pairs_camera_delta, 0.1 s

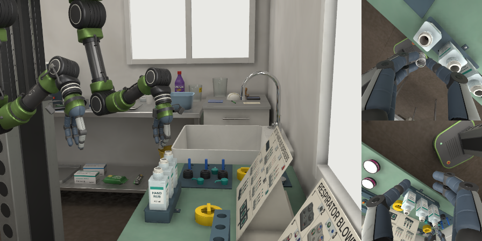R -324 69 1218, 2 98 21, -57 -16 80, 41, tips 0 -30 145, 12 29 147, -12 28 146. L -71 76 1454, -9 91 41, 44 40 -80, 11, tips 0 15 146, 12 -13 147, -12 -13 147. Base. Camera 592, -2 -98 -20

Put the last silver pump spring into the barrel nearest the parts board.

R: position x=+0 y=+0 z=+0 grip=-1 thumb thumb_x=+0 thumb_y=+0 thumb_z=+0 index index_x=+0 index_y=+0 index_z=+0 middle middle_x=+0 middle_y=+0 middle_z=+0 | L: position x=+5 y=+1 z=+4 grip=-11 thumb thumb_x=+0 thumb_y=-4 thumb_z=-1 index index_x=+0 index_y=+4 index_z=-1 middle middle_x=+0 middle_y=+4 middle_z=-1 | base forward=+0 left=+0 turn_left=+0.0
